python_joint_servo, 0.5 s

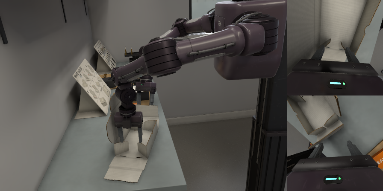R joints 76 60 -97 105 -52 1 82, 463 -181 957, 10 39 -91, 77 -61 -17, 80. L joints 87 22 -111 81 -68 0 55, 507 103 933, 0 0 -100, -100 9 0, 70. Torso joints 850. Base. Camera 357 945 1476, 9 -92 -38, -99 -6 -8
right.servo_j([1.320, 1.050, -1.701, 1.833, -0.910, 0.016, 1.425])
right.gripper.move(0.080)
left.servo_j([1.511, 0.389, -1.935, 1.422, -1.180, -0.001, 0.957])
left.gripper.move(0.070)
torso.move(0.850)
base.move(0.000, 0.000, 0.000)

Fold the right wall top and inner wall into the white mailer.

right.servo_j([1.332, 0.881, -1.695, 1.748, -0.934, 0.052, 1.503])
left.servo_j([1.496, 0.387, -1.942, 1.414, -1.168, 0.000, 0.947])
